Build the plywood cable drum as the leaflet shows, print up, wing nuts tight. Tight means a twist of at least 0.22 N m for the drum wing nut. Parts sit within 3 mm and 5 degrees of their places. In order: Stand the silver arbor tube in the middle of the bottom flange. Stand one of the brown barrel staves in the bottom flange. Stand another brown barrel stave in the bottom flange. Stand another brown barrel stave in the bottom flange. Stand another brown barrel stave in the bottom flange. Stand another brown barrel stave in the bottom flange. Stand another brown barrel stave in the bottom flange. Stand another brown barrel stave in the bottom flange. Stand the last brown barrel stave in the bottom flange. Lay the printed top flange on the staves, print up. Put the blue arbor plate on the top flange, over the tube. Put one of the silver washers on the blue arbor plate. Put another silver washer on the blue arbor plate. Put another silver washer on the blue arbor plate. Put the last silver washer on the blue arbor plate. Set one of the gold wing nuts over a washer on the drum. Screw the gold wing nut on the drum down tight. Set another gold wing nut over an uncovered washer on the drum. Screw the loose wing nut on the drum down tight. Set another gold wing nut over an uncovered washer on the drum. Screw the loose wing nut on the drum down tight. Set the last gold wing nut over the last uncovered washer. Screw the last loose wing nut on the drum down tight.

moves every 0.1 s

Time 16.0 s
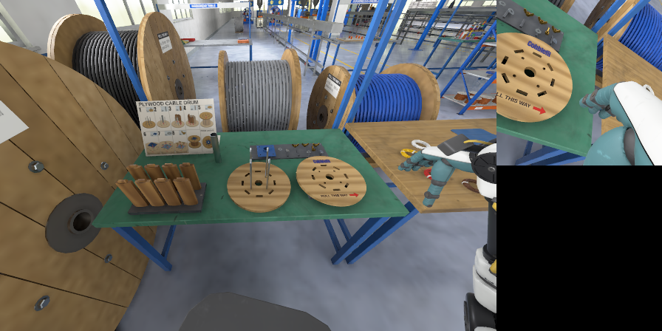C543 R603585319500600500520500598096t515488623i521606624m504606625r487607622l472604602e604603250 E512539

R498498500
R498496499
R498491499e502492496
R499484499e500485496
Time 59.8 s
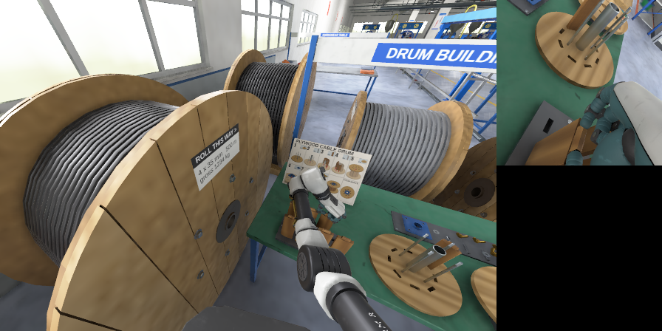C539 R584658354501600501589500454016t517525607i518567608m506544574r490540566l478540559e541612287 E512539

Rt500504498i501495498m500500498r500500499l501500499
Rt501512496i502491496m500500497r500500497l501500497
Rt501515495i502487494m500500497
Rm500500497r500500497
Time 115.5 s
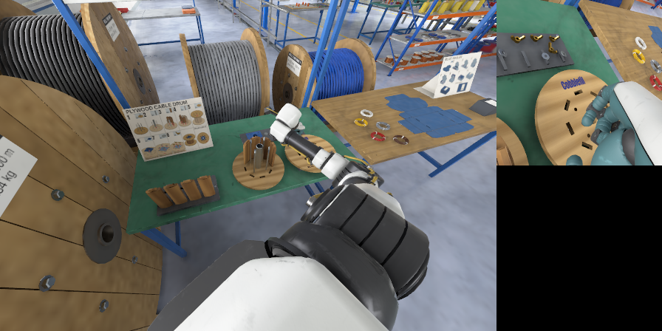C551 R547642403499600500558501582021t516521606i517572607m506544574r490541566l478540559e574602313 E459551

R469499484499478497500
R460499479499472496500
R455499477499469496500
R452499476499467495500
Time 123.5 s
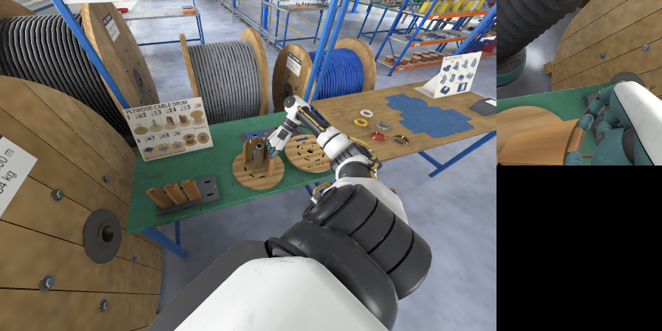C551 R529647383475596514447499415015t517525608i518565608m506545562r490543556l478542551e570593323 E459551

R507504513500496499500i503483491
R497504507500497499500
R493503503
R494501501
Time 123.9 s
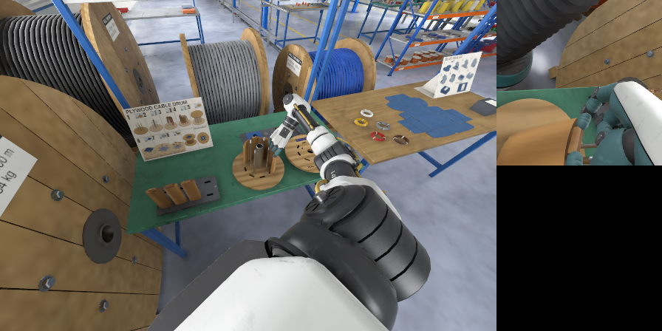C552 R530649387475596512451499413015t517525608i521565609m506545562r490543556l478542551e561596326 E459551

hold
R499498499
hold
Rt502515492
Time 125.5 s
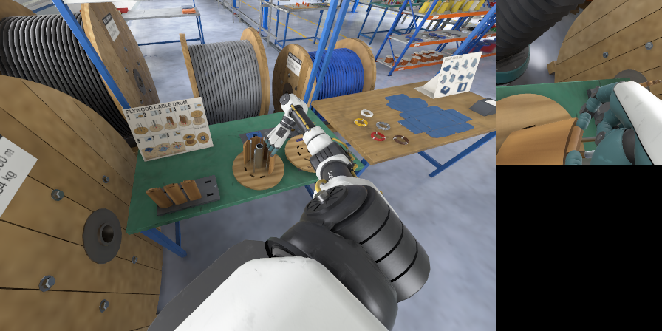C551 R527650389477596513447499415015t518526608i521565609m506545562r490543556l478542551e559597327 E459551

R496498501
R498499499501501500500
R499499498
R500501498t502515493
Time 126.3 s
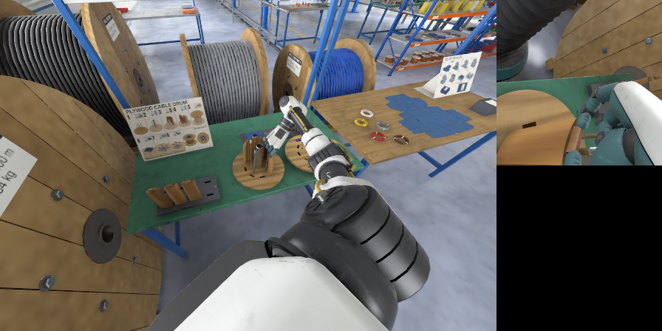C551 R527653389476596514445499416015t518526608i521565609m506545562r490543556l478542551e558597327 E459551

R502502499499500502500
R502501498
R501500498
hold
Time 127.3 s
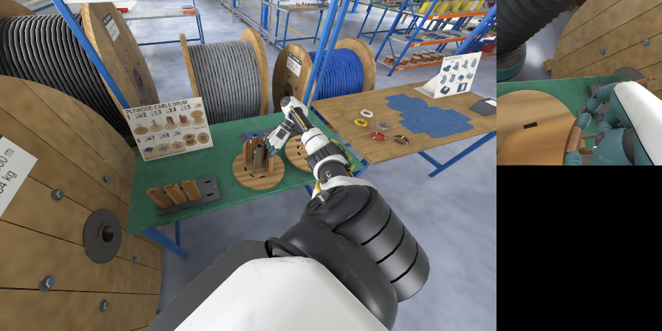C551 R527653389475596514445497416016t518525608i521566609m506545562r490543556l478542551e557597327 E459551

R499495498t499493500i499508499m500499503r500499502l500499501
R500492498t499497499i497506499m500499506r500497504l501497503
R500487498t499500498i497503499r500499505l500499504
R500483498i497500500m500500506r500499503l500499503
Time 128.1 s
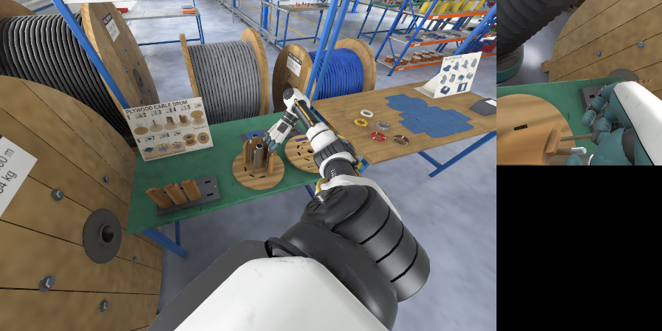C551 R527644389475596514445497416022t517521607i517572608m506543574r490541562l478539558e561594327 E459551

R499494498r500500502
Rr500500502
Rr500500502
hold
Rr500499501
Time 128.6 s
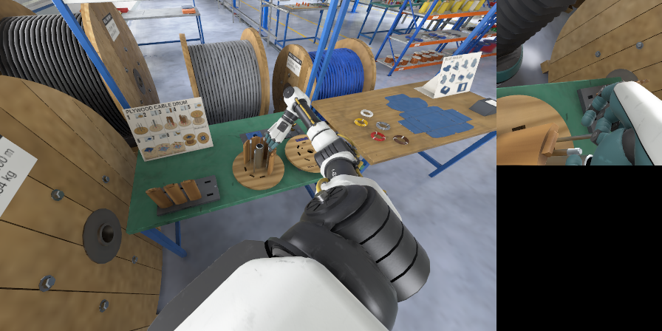C551 R527643389475596513445497416021t517522607i517572608m506543574r490541565l479539560e562594327 E459551

B499504500
B497515500
R499497497 B494529500
B492539500
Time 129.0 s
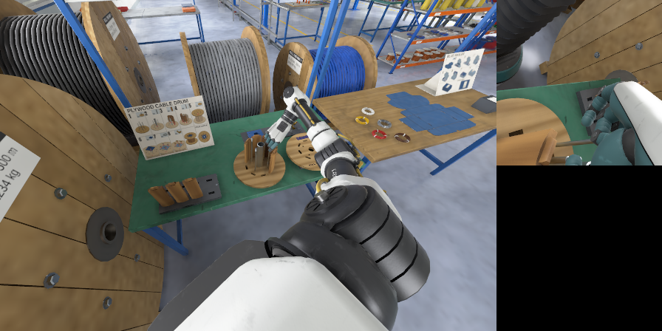C552 R526644388474596513445496416021t517522607i517572608m506543574r490540566l479539560e560593324 E459551

B492540501
B494532501
B497518500
hold
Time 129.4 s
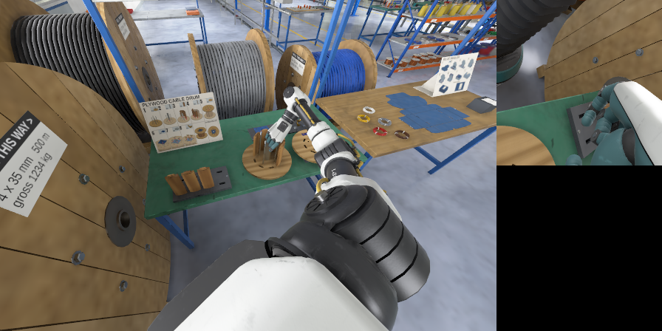C551 R529642391475596514446498416021t517522607i517572608m506543574r490540566l479539560e564594331 E459551

hold
hold
hold
hold
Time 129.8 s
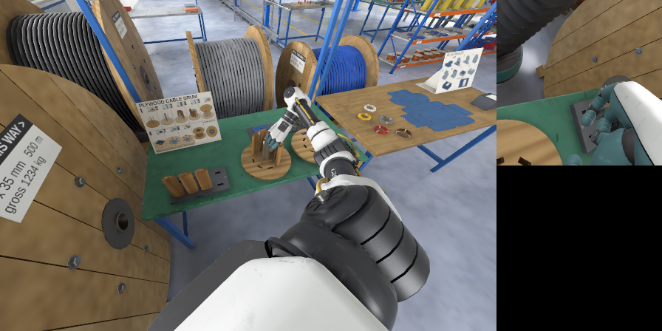C552 R527644389474596513445497416021t517522607i517572608m506543574r490540566l479539560e560593326 E459551

hold
hold
hold
hold
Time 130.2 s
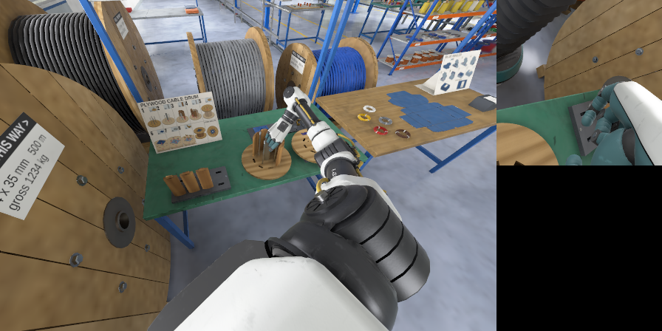C551 R528643390475596514445497416021t517522607i517572608m506543574r490540566l479539560e562594328 E459551

hold
R494498497500501500500
R486497493501503500500
R475498490501506500500
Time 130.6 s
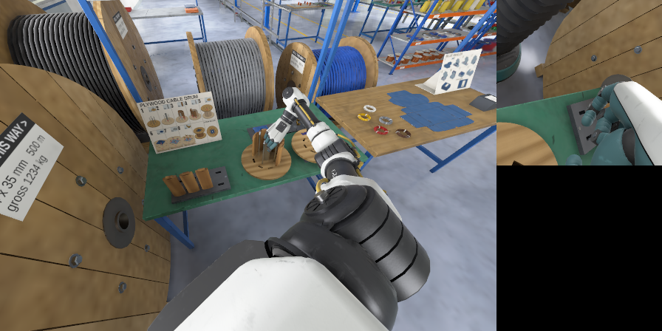C552 R525643388475596514444497417021t517522607i517572608m506543574r490540566l479539560e563594326 E459551

R465498487501508500500
R454498484501511501500
R448498482501513501500
R445498481501513501500
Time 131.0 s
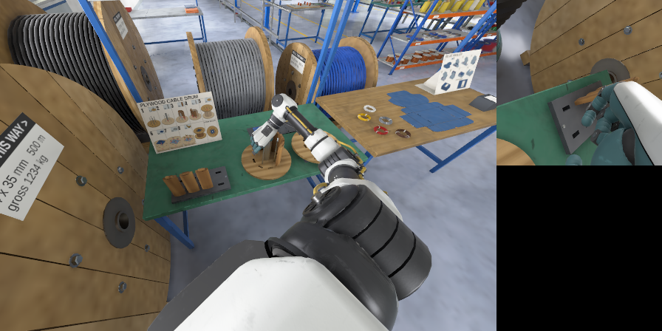C551 R508643383477596519432499427021t517522607i517572608m506543574r490540566l479539560e565599322 E459551

R443499481501513501500
R443499481501513501500
R444498482502513501500
R443498482502514501500
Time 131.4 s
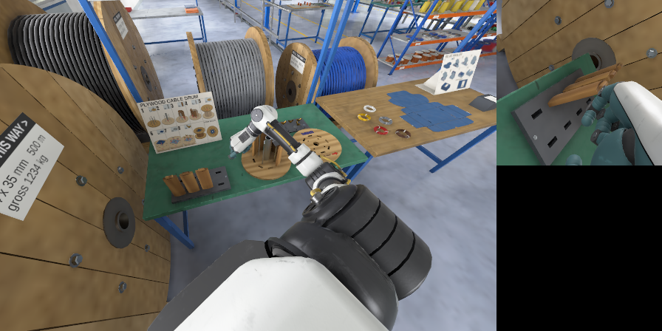C551 R484643376481595525419499441021t517522607i517572608m506543574r490540566l479539560e555611317 E459551

R444498482501514500500
R443498481501513500500
R446499482502513500500
R450502483502512500500
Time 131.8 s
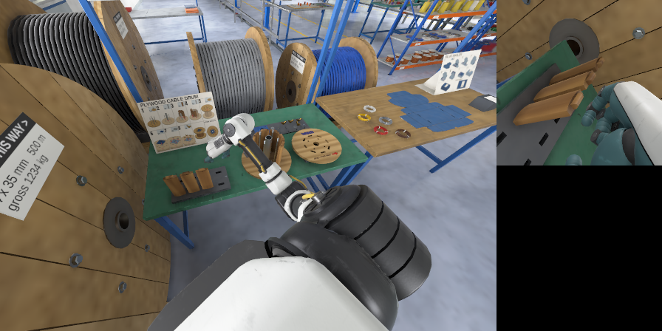C551 R461643369486595529409499458021t517522607i517572608m506543574r490540566l479539560e531624307 E459551

R455505484502511500500
R465508488501508500500
R477510492501506500500
R488509496
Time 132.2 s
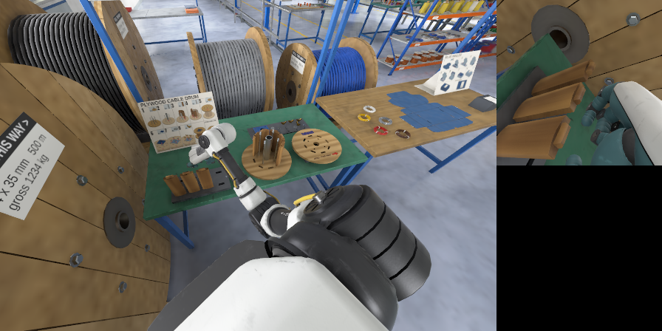C551 R447646364489594532405500470021t517522607i517572608m506543574r490540566l479539560e513628297 E459551

R496508497
R500504499
hold
hold
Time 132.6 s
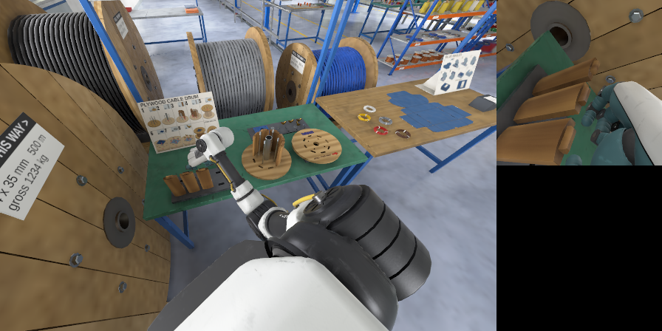C551 R445649364490594532405500470021t517522607i517572608m506543574r490540566l479539560e512628295 E459551

hold
R499501498
R499503497
R499506497
R499508498501501499500
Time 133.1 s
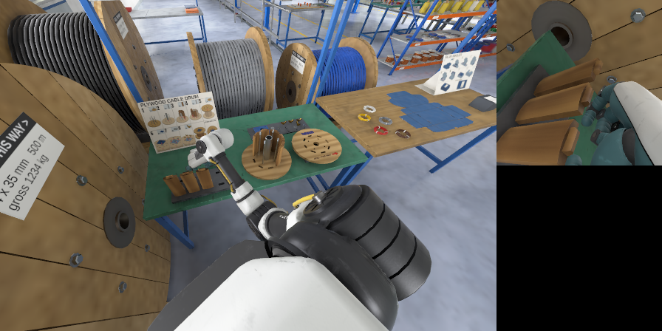C551 R445651363490594532405500470021t517522607i517572608m506543574r490540566l479539560e512629294 E459551

R499507499
R500504498500500500500
hold
hold
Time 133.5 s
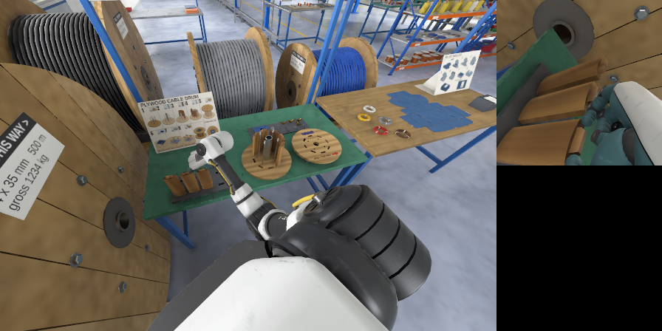C551 R445653363490594533404500471021t517522607i517572607m506543574r490540566l479539560e512629294 E459551

hold
Rt500505500i500495501
R500500499
hold
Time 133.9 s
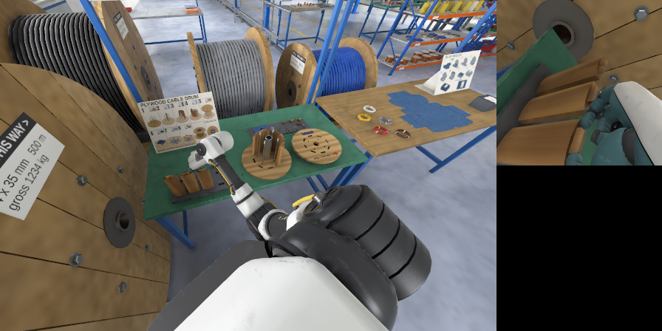C551 R445653363490594533404500471016t517525607i517568608m506543574r490540566l479539560e512629294 E459551

R500500499t500498500i501495500
Ri501495500
Ri501495500
Rt500506498i500497499m500500499r500500499l500500499
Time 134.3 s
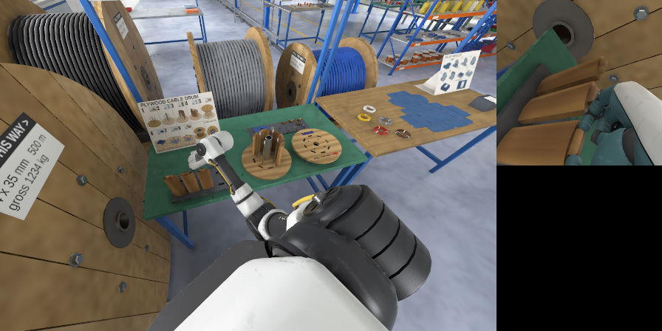C551 R445653363490594533404500471016t517522607i518564608m506543574r490540566l479539560e512629294 E459551

R500498499t501513495i501493496m500500497r500500497l501500498
R500495499t501518493i502488493l501500497
R500489499t501513495i502488494m500500497r500500497
R500484499t500507497i501491496m500500497r500500497l501500497
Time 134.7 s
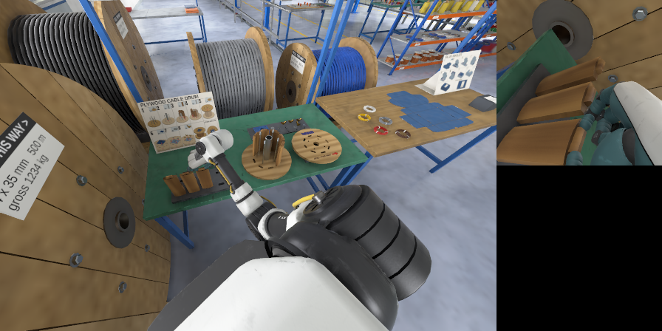C551 R445651363490594533404500471014t517525607i517566608m506543570r490540562l479539557e511629294 E459551

R500485499t500505497i501493497m500500497r500500497
R500489499t500506497m500500497r500500497l500501498
R505492501500502500500t500508496i502491496m500500497r500501497l500500498
R512493504500504500500t500509496i502489495m500500497l500500498
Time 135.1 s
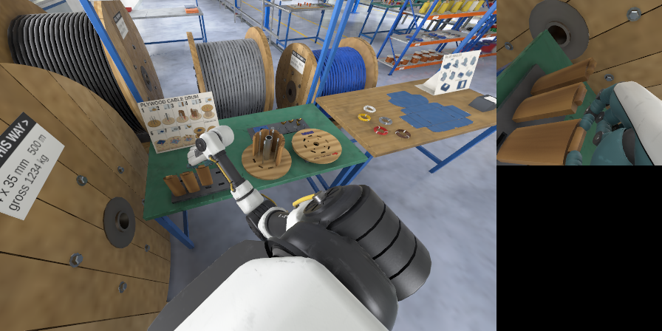C551 R447647364491594533404500473014t518526607i518566608m506543566r490540559l479539554e512628295 E459551

R523495508500507500500t500511495i502488494m500500497r500501498l500501498
R534496513499511500500t500512494i502486493m500501498
R544497516499515500500t500514493i503485492m500501498r500501498l500501499
R550498519499517500500l500501499
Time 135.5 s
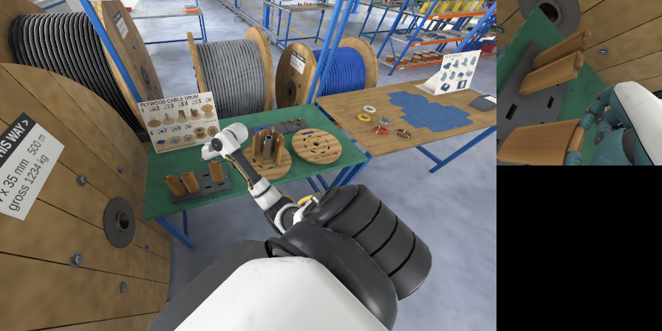C551 R462646370497594533401500490015t518526607i517566608m506544563r490541557l479540552e526629299 E459551

R553499521499518501500m500501499r499501499
R554499522498519501500r499502499l500501499
R554499522498519500500
R554499523499519500500
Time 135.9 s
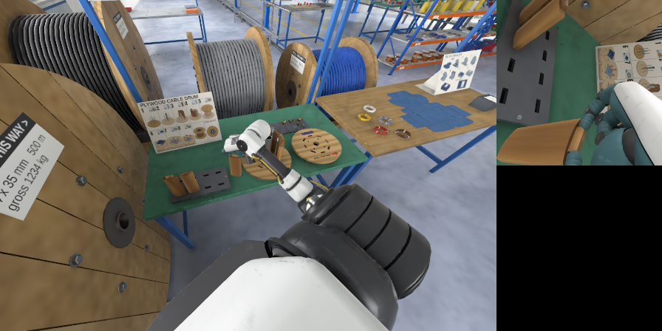C551 R485646380505595530402499517015t518526607i518566608m506545563r490543556l478542551e552622304 E459551

R552499523499519501500
R551499523499519501500
R547500522499517500500
R540502521499514500500
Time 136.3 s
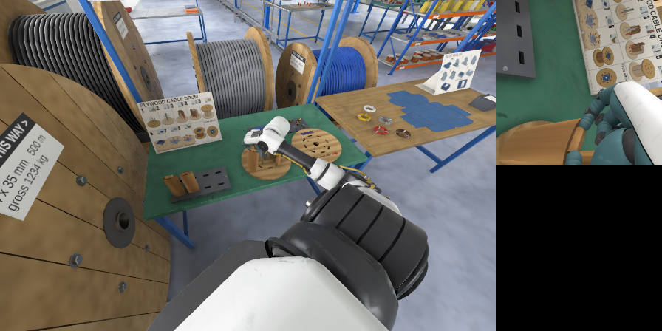C551 R506647390511596526409499542015t518526607i518566608m506545563r490543556l478542551e573607308 E459551

R529503518500510500500
R519504515500506500500
R510503511
R505501507
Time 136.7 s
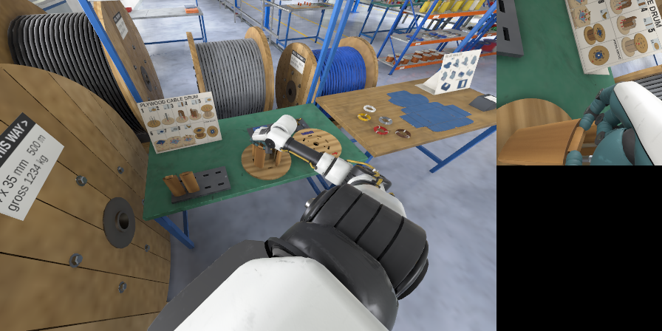C551 R514649396512596525413499549015t518526607i518566608m506545563r490543556l478542551e578602309 E459551

R502500503
hold
hold
R499499499
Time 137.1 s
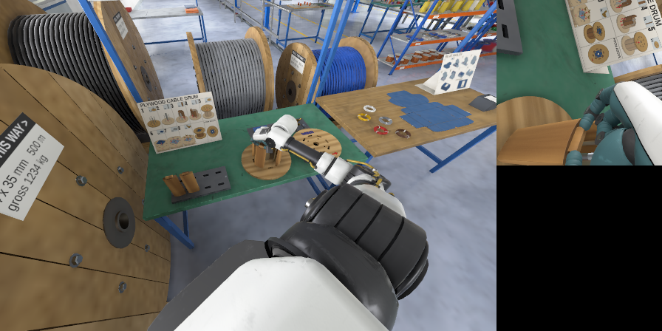C551 R514649397512596525413499549015t518526607i518566608m506545563r490543556l478542551e577602310 E459551

hold
hold
R500498500
R501498501
R503499502
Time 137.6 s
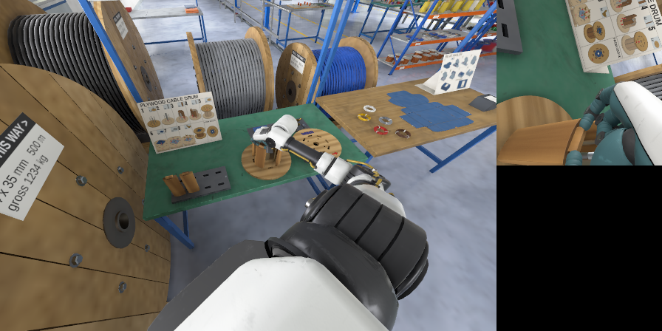C551 R515650397512596525413499549015t518526607i518566608m506545563r490543556l478542551e577602310 E459551

R504500502
R504500501
R503499500
R501499500
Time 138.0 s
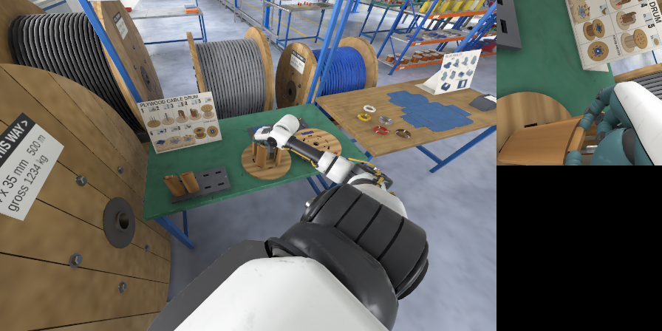C551 R516650398512596525413499549015t518526607i518566608m506545563r490543556l478542551e578600310 E459551

R500500499
R499502499
R499503499
R498503499
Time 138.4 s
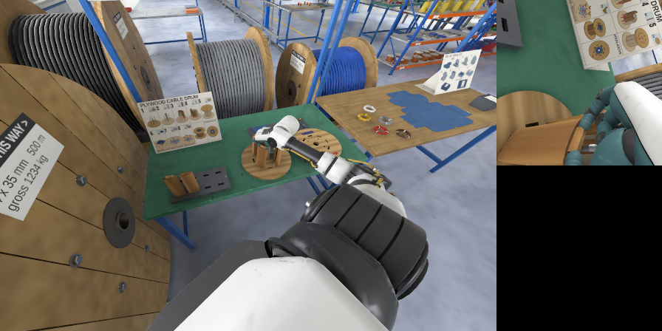C551 R517651398512596525413499549015t518526607i518566608m506545563r490543556l478542551e578602310 E459551

R498503499500500499500
R497503500500500498500
R496503500500500498500
R496502499
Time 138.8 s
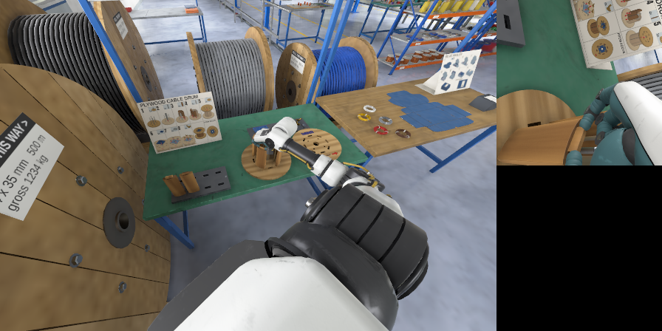C551 R516653398514596525413501548015t518526607i518566608m506545563r490543556l478542551e574605309 E459551

R498501499500501499500
R499500499
R499500499500500499500
hold
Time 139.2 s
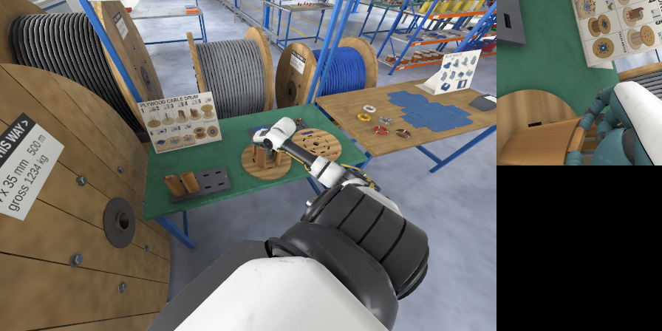C551 R515654398515596525413501549015t517526607i518566608m506545563r490543556l478542551e573606309 E459551

hold
R500498499t500510496i502488494
R500496499t500504499i501496499
Rt500499500i500501500
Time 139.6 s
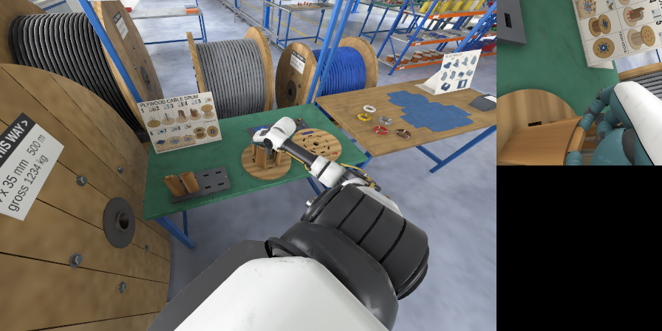C551 R515653398516596525413502549015t517526607i518566608m506545563r490543556l478542551e573606309 E459551

R499496499t500496500i500503500
R499494499t499495500i499505500
R499490499i499505500m500500501r500499501l500500501
R497484498t499499500m500499505r500498504l500499504
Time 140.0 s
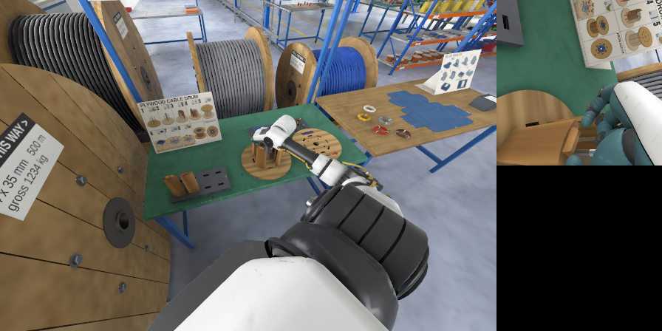C551 R515651398516596525413502549022t516521607i517571608m506545563r490542556l478542551e574605310 E459551

R493480496499498501500t500501499m500500506l500499503
R485479493498496501500m500500506r500499507l501498505
R474481488498493501500m500500506r500499505l500500503
R462487482497490501500m500499505r500500504l500500503
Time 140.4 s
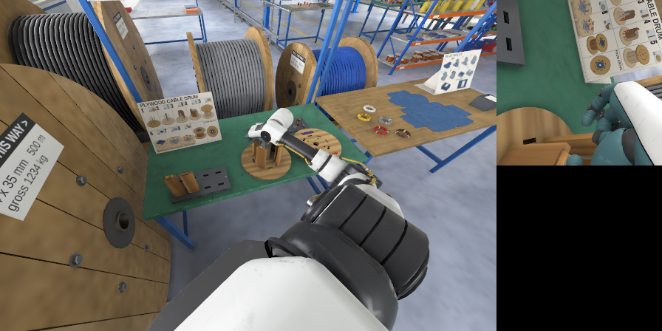C551 R507643394513596523409502542021t517522606i517572608m506544572r490540563l478540557e573603312 E459551

R453493478496488502500r500500502l500500502
R448497477495487502500r500500502
R446498476495486502500m500500501l501500501
R446499475495485502500l501500501
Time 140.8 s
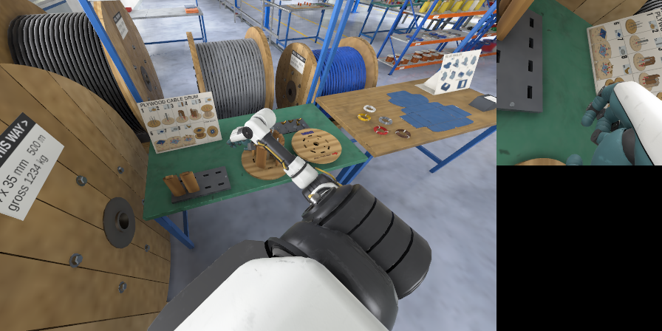C551 R486642385506598519403501524021t517522606i517572608m506544574r490540566l478540558e555616311 E459551

R447499475495486501500
R447499475495486501500
R446498475495486501500l500499501
R447498476495486500500
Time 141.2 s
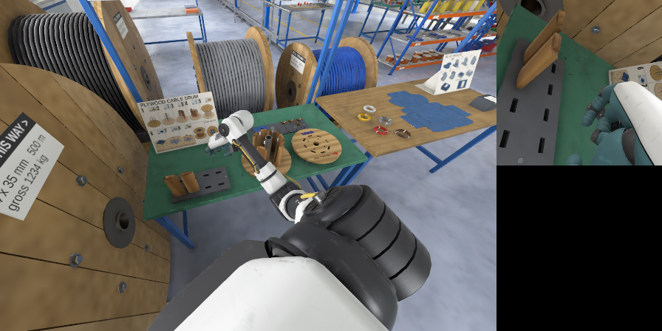C551 R463643374501599512400501503021t517522606i517572608m506544574r490540566l478539559e530623309 E459551

R447498475495486500500
R446498475495486500500
R447499475495486500500
R451502477495487500500
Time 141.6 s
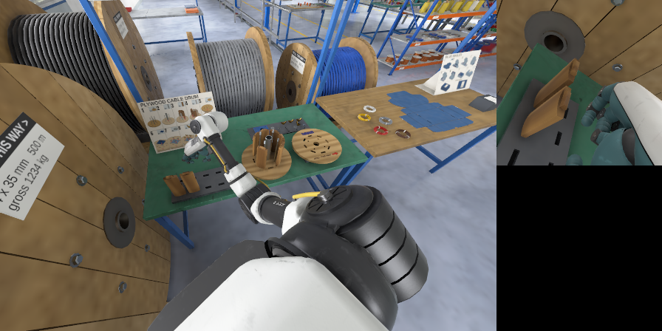C551 R441643364500600504402501482021t517522606i517572608m506544574r490540566l478539560e506621306 E459551

R457505479496489500500
R468508484497492500500
R478510489498494500500
R489510494
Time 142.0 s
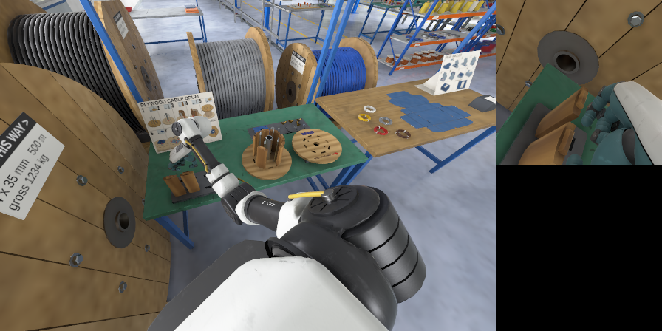C551 R429647358500600500404500471021t517522606i517572608m506544574r490540566l478539560e494616304 E459551

R496508497500499500500
R500505498
hold
hold
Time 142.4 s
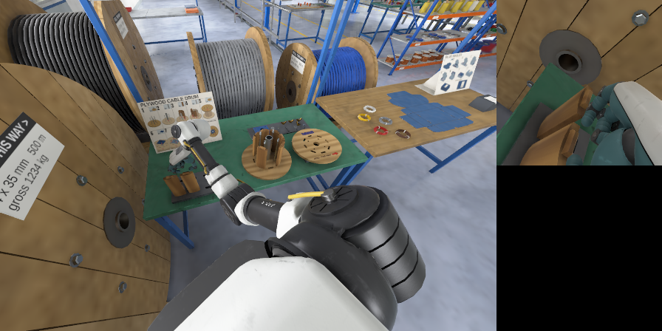C551 R429649358500600500404500471021t517522606i517572608m506544574r490540566l478539560e493616303 E459551

hold
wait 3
R500500499
R501503499
R501506499
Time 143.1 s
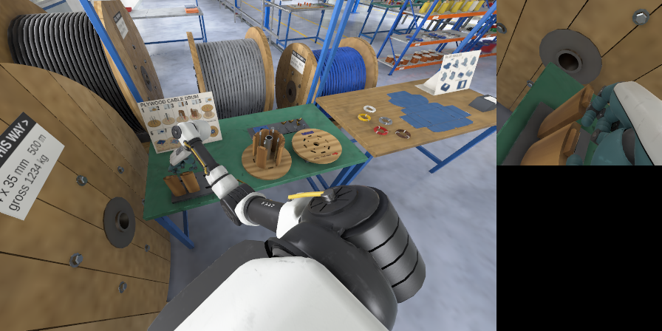C551 R429651358500600500404500471021t517522606i517572608m506544574r490540566l478539560e493617303 E459551

R500508498
R500507498
R500504498
R500501499
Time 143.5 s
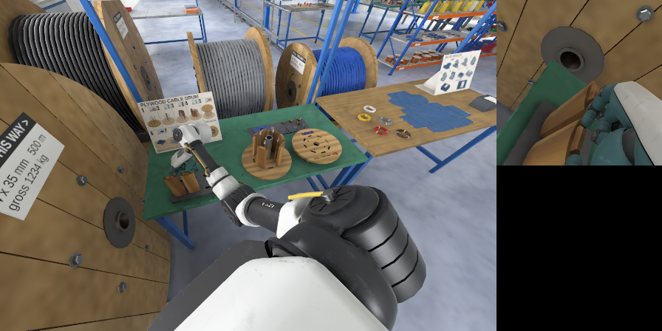C551 R429653358500600500404500471021t517522606i517572608m506544574r490540566l478539560e493617303 E459551

hold
hold
Rt500505500i500496500
Rt501505500
R500499499i501496501
